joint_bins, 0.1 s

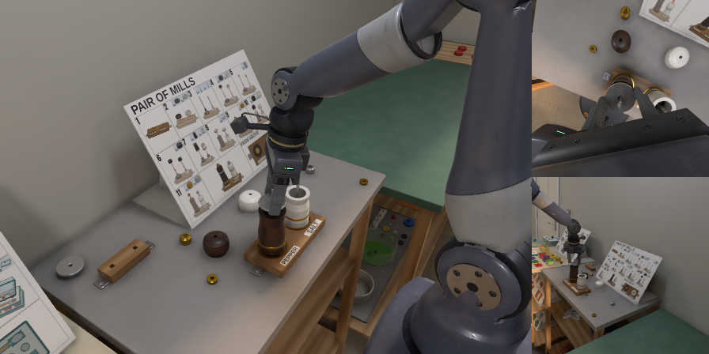R joints 12 20 106 10 49 122, 430 -46 150, 12 12 -99, 64 -76 -1, 51. Torso joints 532. Base. Camera 95 489 648, 45 -68 -58, -83 -55 1

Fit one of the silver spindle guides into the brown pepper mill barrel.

128 130 129 128 126 127 96 128 128 128 128
